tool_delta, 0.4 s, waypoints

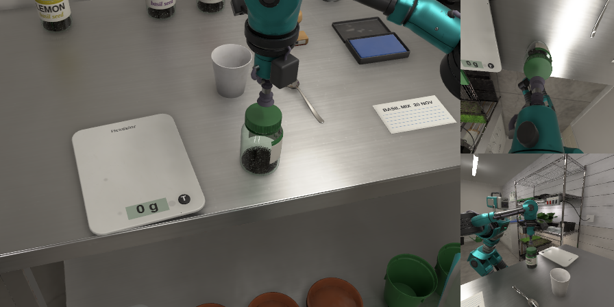R 63 503 592, 0 100 -1, 78 0 62, 40. Camera 637, 2 72 70, 100 -2 0

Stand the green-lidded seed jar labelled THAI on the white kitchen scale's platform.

R505502528500501500500
